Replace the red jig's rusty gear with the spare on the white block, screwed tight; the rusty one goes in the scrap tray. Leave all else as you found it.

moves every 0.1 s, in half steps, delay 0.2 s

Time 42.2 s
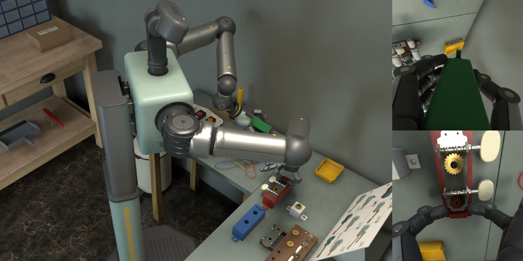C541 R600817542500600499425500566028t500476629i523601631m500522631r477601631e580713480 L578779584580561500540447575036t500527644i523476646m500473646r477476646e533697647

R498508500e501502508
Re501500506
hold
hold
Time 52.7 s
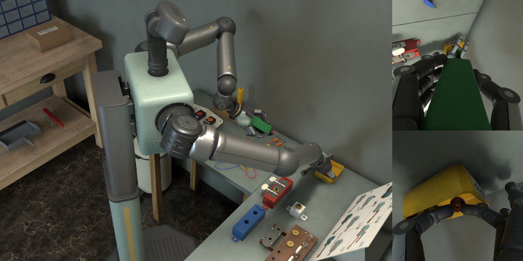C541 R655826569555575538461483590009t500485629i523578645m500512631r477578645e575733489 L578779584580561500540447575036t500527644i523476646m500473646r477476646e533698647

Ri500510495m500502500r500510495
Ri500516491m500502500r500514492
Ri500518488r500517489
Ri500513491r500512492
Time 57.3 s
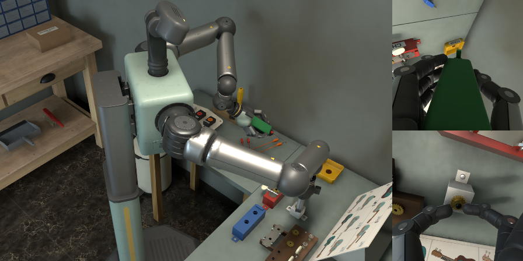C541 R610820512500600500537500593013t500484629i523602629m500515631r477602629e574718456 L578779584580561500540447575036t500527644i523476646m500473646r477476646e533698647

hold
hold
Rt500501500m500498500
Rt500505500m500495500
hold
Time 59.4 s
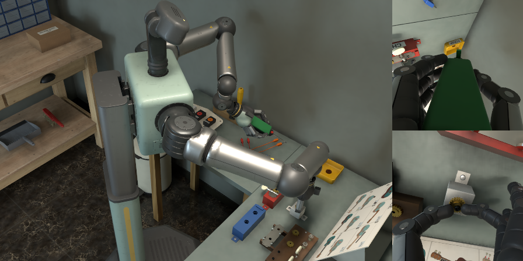C541 R610820512500600500537500593009t500485629i523580645m500512630r477580644e574718456 L578779584580561500540447575036t500527644i523476646m500473646r477476646e533698647

R495448505500494500500
R491454517500480500500e508470511
R487470530498466500500e514464528
R486486536498460500500e515474537
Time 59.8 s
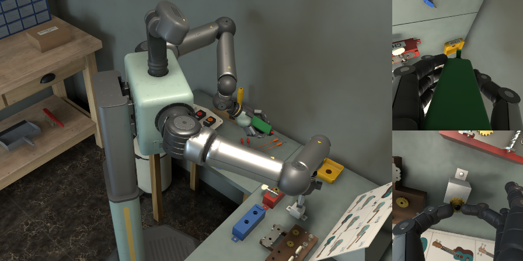C541 R610811513500600501530499595009t500485629i523578645m500512630r477578645e574713455 L578779584580560500540447575036t500527644i523476646m500473646r477476646e533698647

R484494538500456500500e513486534
R484498538500456500500
R484498536500458500500
R484496536500458500500
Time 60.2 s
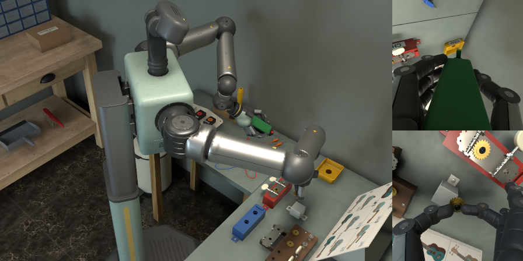C541 R607810522500600500498500600009t500485629i523578645m500512630r477578645e577709462 L578779584580561500540447575036t500527644i523476646m500473646r477476646e533698647

R484496536500456500500
R486496536500456500500
R486498536500458498500
R486498538500458498500
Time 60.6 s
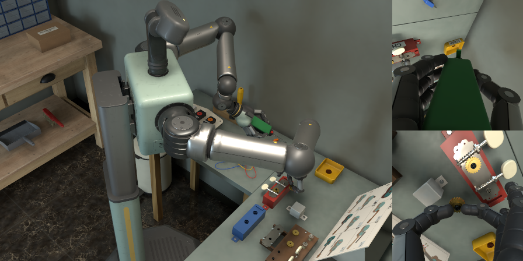C541 R604809530500600500466500594009t500485629i523578645m500512630r477578645e578708468 L578779584580560500540447575036t500527644i523476646m500473646r477476646e533698647

R484496536500458500500
R484496536500458500500
R487496532500462500500
R490496527500470500500e503490531
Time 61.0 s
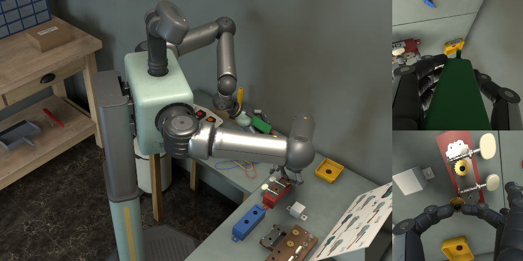C541 R601809538500600500438500578009t500485629i523578645m500512630r477578645e579707475 L578779584580561500540447575036t500527644i523476646m500473646r477476646e533698647

R491498517502480500500
R493498507500490500500
R496498501500496500500t500505496m500492496
R498498500
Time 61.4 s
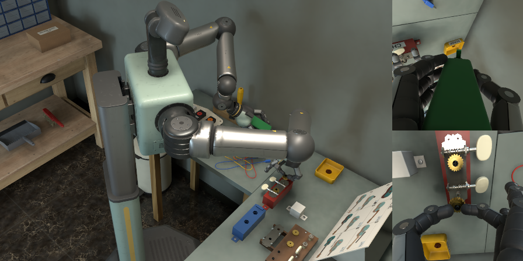C541 R600809542500600500426500567009t500485629i523578645m500512630r477578645e580706479 L578779584580560500540447575036t500527644i523476646m500473646r477476646e533698647

hold
hold
R496506499
R496516499
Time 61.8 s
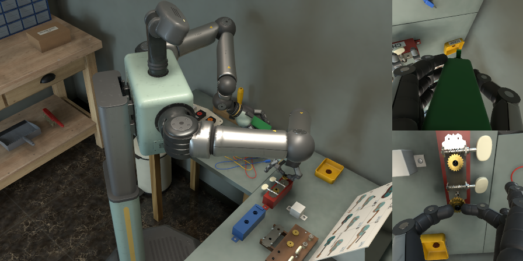C541 R600809542500600500425500566009t500485629i523578645m500512631r477578645e580706479 L578779584580560500540447575036t500527644i523476646m500473646r477476646e533698647

R496522499
R498522500
R498518498
R498510498
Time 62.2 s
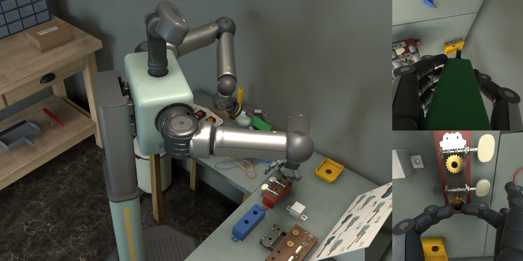C541 R600813542500600500425500566009t500485629i523578645m500512631r477578645e580708480 L578779584580561500540447575036t500527644i523476646m500473646r477476646e533698647

R496502499
hold
hold
R498498500
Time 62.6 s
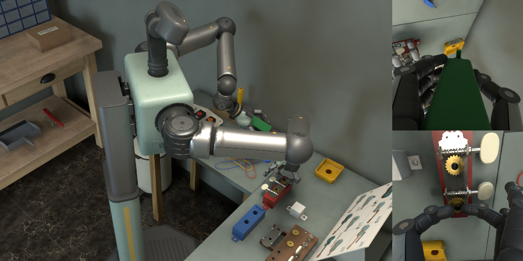C541 R600815542500600500425500566009t500485629i523578645m500512631r477578645e580709480 L578779584580560500540447575036t500527644i523476646m500473646r477476646e533698647

hold
R498500500
R498502500
R498502500
R498502500
R498502500
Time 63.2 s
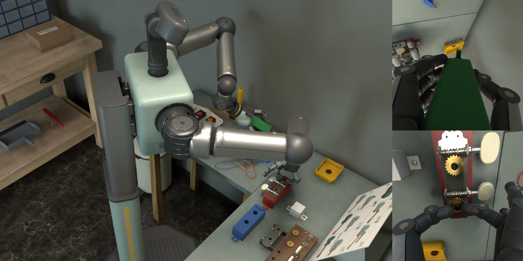C541 R600816542500600500425500566009t500485629i523578645m500512631r477578645e580710480 L578779584580561500540447575036t500527644i523476646m500473646r477476646e533698647

R498502500
hold
R498500500
R498502502
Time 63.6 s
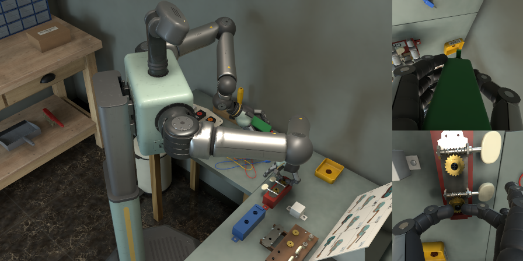C541 R600817542500600500425500566009t500485629i523578645m500512631r477578645e580710480 L578779584580561500540447575036t500527644i523476646m500473646r477476646e533698647

hold
hold
hold
R498502498
R498504498
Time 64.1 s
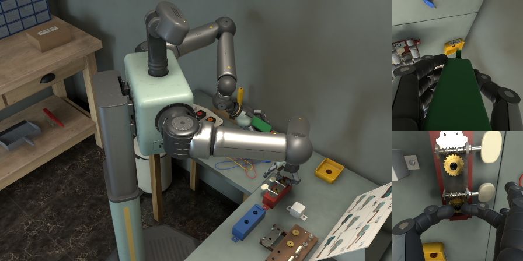C541 R600817542500600500425500566009t500485629i523578645m500512631r477578645e580711481 L578779584580560500540447575036t500527644i523476646m500473646r477476646e533698647

R496504499
R496502499t500504498m500494497
Rt500501499m500498499
Rt500499500m500501500
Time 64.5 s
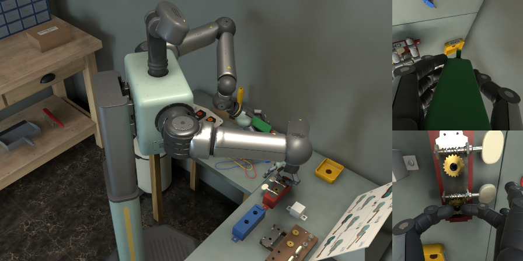C541 R600818542500600500425500566009t500485629i523578645m500512631r477578645e580711481 L578779584580561500540447575036t500527644i523476646m500473646r477476646e533698647

hold
Rt500498500m500502500
Ri500510495m500502500r500510495
Ri500517490r500516491
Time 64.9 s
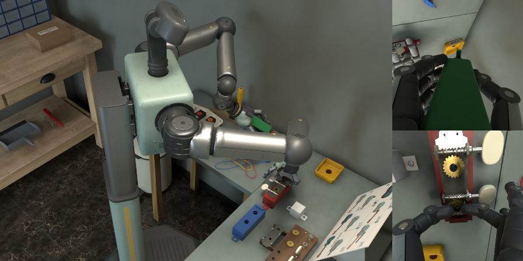C541 R600818542500600500425500566011t500485629i523578645m500513631r477578645e580711481 L578779584580560500540447575036t500527644i523476646m500473646r477476646e533698647

Ri500517489r500516490
Ri500513490r500515490
Ri500509493
Ri500506495r500507495
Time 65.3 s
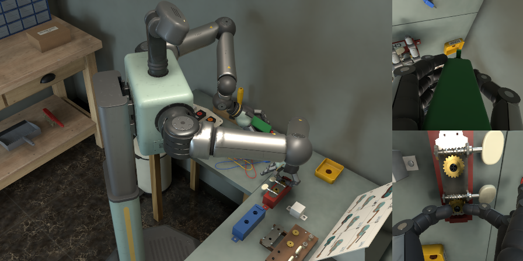C541 R600818542500600500425500566014t500483628i523596635m500515631r477595635e580711481 L578779584580560500540447575036t500527644i523476646m500473646r477476646e533698647

L496496497500498502500
R498494500i500501499 L500494490495490505500e515482470
R498486500i500503497r500502498 L507492481491482509500e529464444
R497464495503500496500 L512490473486472514500e532444424
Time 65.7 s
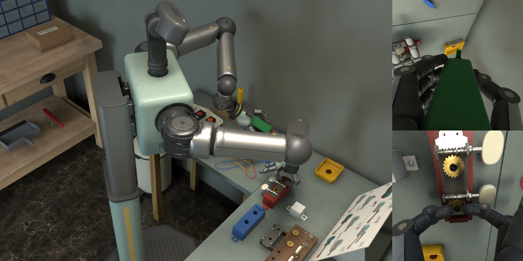C541 R600818542500600500425500566014t500483628i523600632m500515631r477601631e580711481 L579779583578562501539449577036t500527644i523476646m500473646r477476646e534696644

R493446491507500493500 L515486470483464520500e524432419
R483446481519500483500 L517484468483460522500e513430427
R472454472530500474500t500501501i500502498m500498500r500502498 L517486468481460521500e505440438
R467458467537500469500t500505501m500495500 L517486468479460521500e500448449
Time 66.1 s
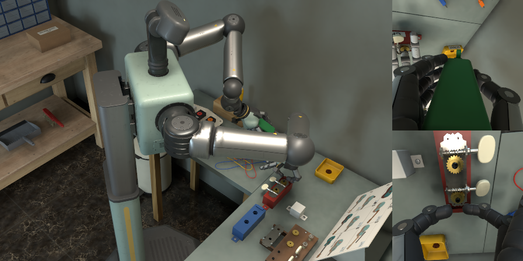C541 R599809541507600507425501566014t500483628i523600631m500515631r477601631e579706471 L583777578568572511523464590036t500527644i523476646m500473646r477476646e540683627

R470458471537500467500m500495500 L519486470479460521500e495452453
R475464480535500469500t500505500m500495500 L520486473479460521500e496466461
R483468489535500471500t500504500m500495500 L520486473479460521500e502490474
R489470494532500473500t500504500m500495500 L520486473479462521500e507510483
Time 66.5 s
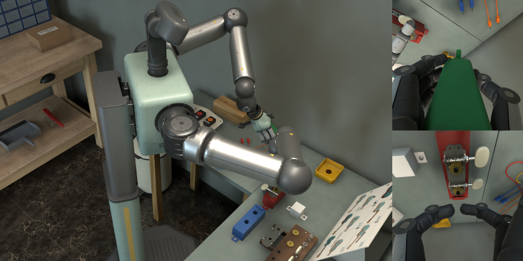C541 R593800535530590533425500566005t500488629i523600632m500510631r477600631e568707442 L587775570551584517498481598036t500527644i523476646m500474646r477476646e540672616

R492470497530500472500t500504500m500495500 L520490475479462521500e509516483
R494470499530500474500t500505500 L520490473479460521500e506504471
R494472497530500474500t500502498m500496498r500502498 L519488468479460519500e507504465
R495476495524500477500t500502498i500500499m500495497r500499500 L520490463481462519500e509514465
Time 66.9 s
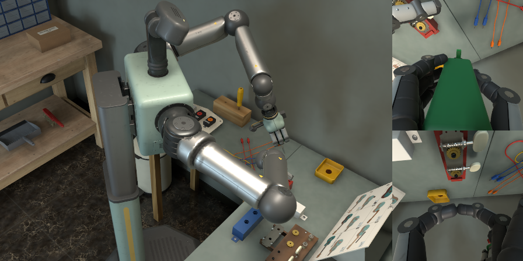C541 R592794534546572552425500567000t500491630i523600632m500506632r477600631e555713425 L592773564532594515471494595036t500527645i523476646m500474646r477476646e541673612

R494482497517500484500t500502498i500499501r500498501 L522496459479462519500
R498490502509500491500i500498501r500498501 L525500455479460519500
Ri500499500 L523504455479460521500e512530447
Ri500499500r500502498 L521508455481464519500e506522444
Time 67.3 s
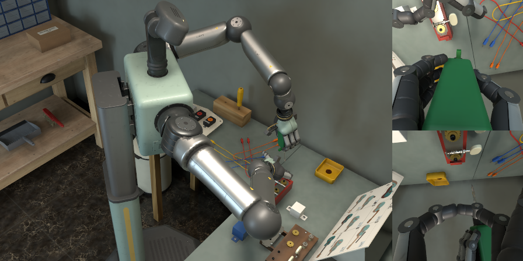C541 R592790533554559560426500567000t500491629i523597634m500505631r477594636e547716418 L597773555513599507444501583036t500527645i523476646m500474646r477476646e544678604

Ri500495503m500496498 L516510458483468516500
Ri500496503r500504497 L503522468489480508500
Rt500501499m500497498r500504497 L492528483495492503500
Ri500498502 L493518495498498500500
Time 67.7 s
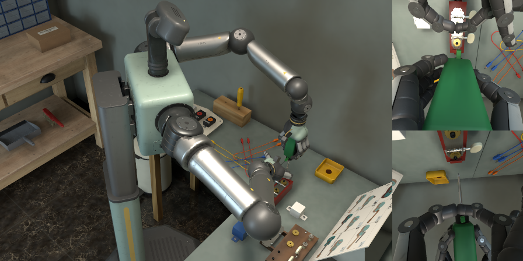C541 R592790533554559560426500567000t500491629i523593636m500505631r477592638e547717418 L601777545501600497426503567036t500527645i523476646m500474646r477476646e545685595

hold
Rt500501498
hold
hold
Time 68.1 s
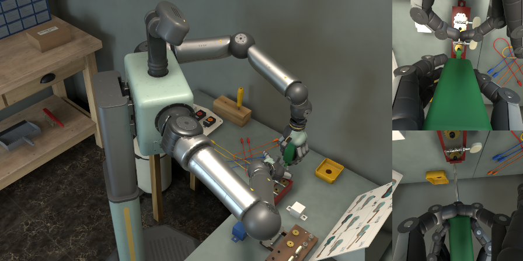C541 R592790533554559560425500567000t500491629i523591638m500505631r477594637e547717418 L600779544500600496425503567036t500527645i523476646m500474646r477476646e546687594

hold
R497498504
hold
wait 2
R505498507
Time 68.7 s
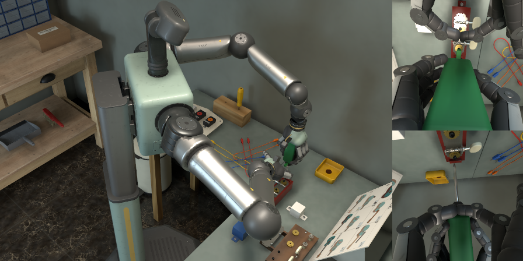C541 R592790534554559560426500567000t500490629i523591638m500505631r477594637e547717419 L600779544501600496426503567036t500527645i523476646m500474646r477476646e546687594

R512498514
R512498516
R508498513m500498498
R504498511
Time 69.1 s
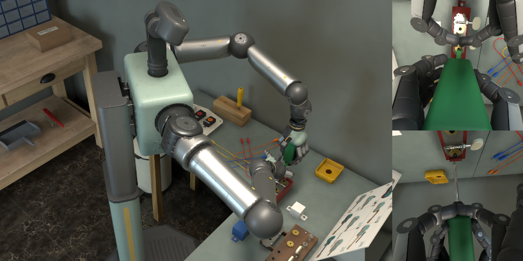C541 R594790536554559560425500567000t500490629i523591638m500505631r477594637e550717421 L600779544501600496426503567036t500527645i523476646m500474646r477476646e546687594

R505498509
R503498509m500498499
R501498506t500501500
hold
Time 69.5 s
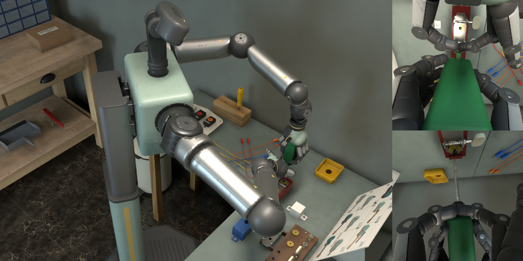C541 R596790537554559560425500567000t500491628i523591638m500505630r477594637e551717422 L600779544501600496426503567036t500527645i523476646m500474646r477476646e546686594

hold
R492498497
R487498490
R484498487 L495502503
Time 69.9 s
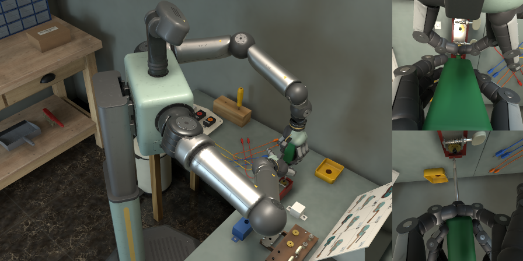C541 R596790537554559560425500567000t500490628i523591638m500505630r477594637e551717422 L600779544501600496426503567036t500527645i523476646m500474646r477476646e546687594

R483498489 L495506505
R485498494 L497506506
R488498496 L497502506
hold
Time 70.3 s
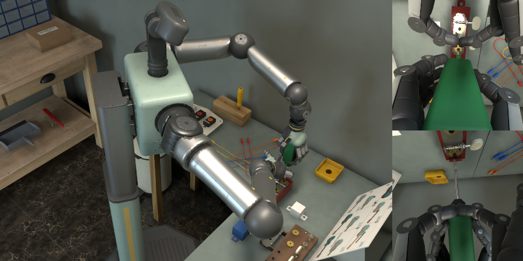C541 R593790535554559560425500567000t500490628i523591638m500505630r477594637e548717420 L600781545500600496426503567036t500527645i523476646m500474646r477476646e546688595

R496498499
hold
hold
hold
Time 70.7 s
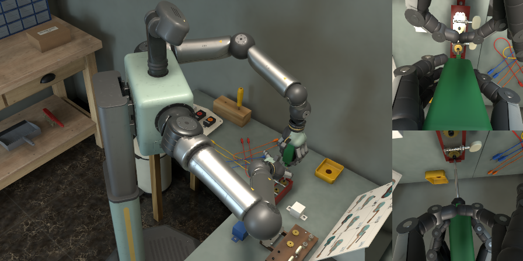C541 R592790534554559560426500567000t500490628i523591638m500505630r477594637e548717419 L600781545501600496426503567036t500527645i523476646m500474646r477476646e546688595

L498502502
L496508499
L496510499
L496510501
L496512501
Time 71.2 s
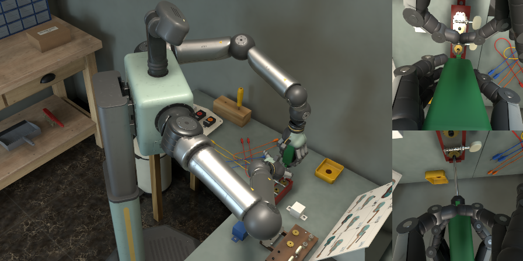C541 R592790534554559560425500567000t500490628i523591638m500505630r477594637e548717419 L600783545501600496425503567036t500527645i523476646m500474646r477476646e546689595

L496512501
L496512501
hold
hold
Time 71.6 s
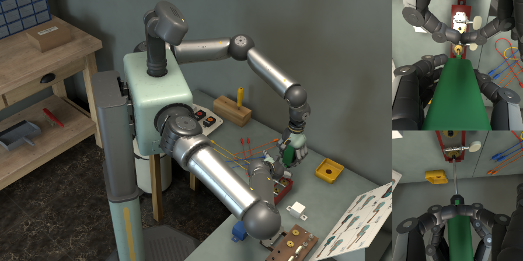C541 R592790534554559560425500567000t500490628i523591638m500505630r477594637e548717419 L600783545501600496425503567035t500527645i523476646m500474646r477476646e546689595

L496514501
hold
L494512501
hold
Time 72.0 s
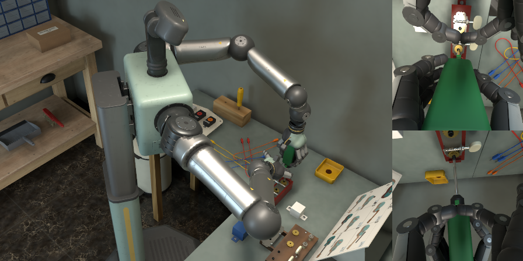C541 R592790534554559560425500567000t500490628i523591638m500505630r477594637e548717419 L600783545501600496425503566035t500527645i523476646m500474646r477476646e546689594

hold
hold
hold
hold
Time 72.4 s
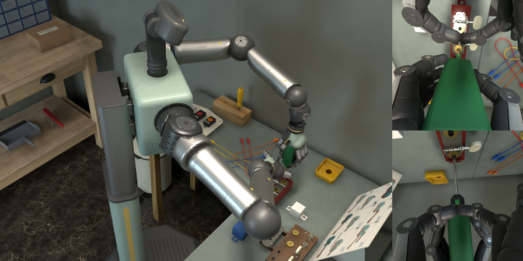C541 R592790534554559560425500567000t500490628i523591638m500505630r477594637e548717419 L600783545501600496425503566035t500527645i523476646m500474646r477476646e546689594

L496512501
hold
hold
L494512501
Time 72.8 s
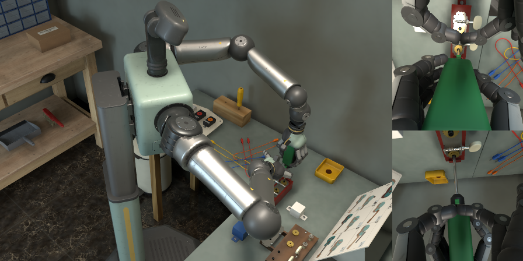C541 R592790534554559560425500567000t500490628i523591638m500505630r477594637e548717419 L600784545501600496425503566035t500527645i523476646m500474646r477476646e546689594

hold
L496512501
hold
hold
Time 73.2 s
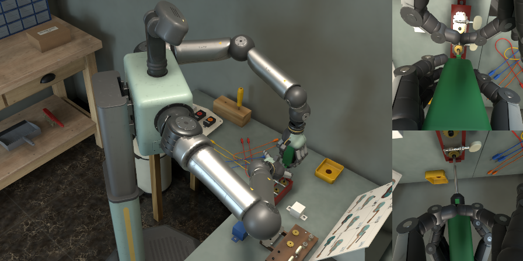C541 R592790534554559560425500567000t500490628i523591638m500505630r477594637e548717419 L600784545501600496425503566035t500527645i523476646m500474646r477476646e546690594

hold
L494512501
L494512501500500500500
hold
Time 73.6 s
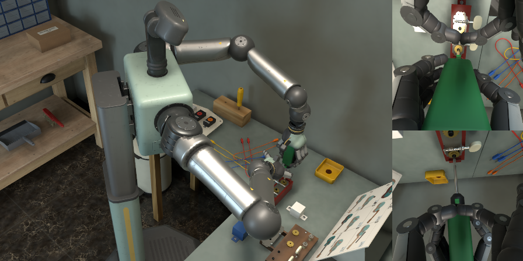C541 R592790534554559560425500567000t500490628i523591638m500505630r477594637e548717419 L600784545501600496425503566035t500527645i523476646m500474646r477477646e546690594

hold
hold
hold
hold
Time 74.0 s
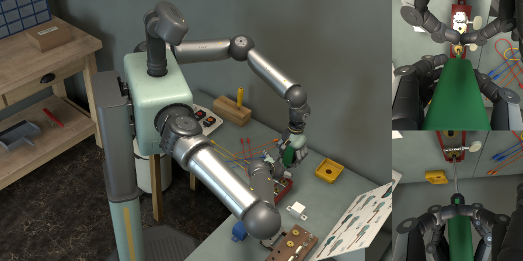C541 R592790534554559560425500567000t500490628i523591638m500505630r477594637e548717419 L600784545501600496425503566035t500527645i523476646m500474646r477477646e546690595

hold
hold
L496512499
hold
